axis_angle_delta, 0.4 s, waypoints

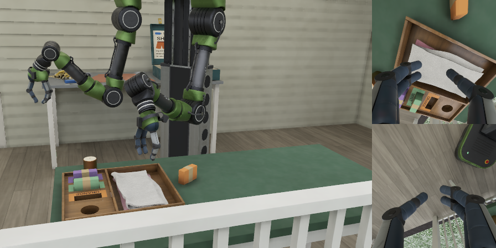R 424 -451 203, 0 0 -100, -45 89 0, 23, tips 0 -20 145, 12 19 147, -12 19 147. L 510 247 130, 1 -2 -100, 34 94 -2, 46, tips 0 32 145, 12 -31 147, -12 -31 146. Base. Camera 1411 967 575, -81 -51 -28, -54 84 3

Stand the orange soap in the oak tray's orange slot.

right position: 0.0 0.0 0.0; gripper: 2.2; thumb: 0.0 0.0 0.0; index: 0.0 0.0 0.0; middle: 0.0 0.0 0.0
left position: -12.4 8.8 -1.4; rotation: 0.09 0.07 0.99 14.5; gripper: 4.6; thumb: 0.0 -0.1 0.0; index: 0.0 0.0 0.0; middle: 0.0 0.1 0.0
base: 0.0 0.0 0.0
